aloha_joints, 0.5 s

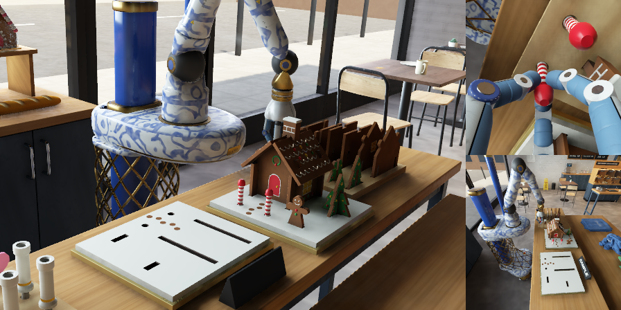R joints 15 19 34 138 -21 28 39, 346 88 66, -1 1 -100, 100 -4 -1, 7, tips 0 -12 147, 10 6 147, -10 6 147. Torso joints 578. Base. Camera 1176 -1193 573, -58 75 -33, 78 63 6
[0.260, 0.326, 0.598, 2.417, -0.374, 0.484, 0.688, 0.05, 0.000, -0.012, 0.147, 0.010, 0.006, 0.147, -0.010, 0.006, 0.147, 0.578, 0.000, 0.000, 0.000]

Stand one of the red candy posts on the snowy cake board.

[0.355, 0.248, 0.663, 2.411, -0.271, 0.554, 0.566, 0.00, 0.000, -0.003, 0.142, -0.001, -0.001, 0.140, 0.001, -0.001, 0.140, 0.578, 0.000, 0.000, 0.000]
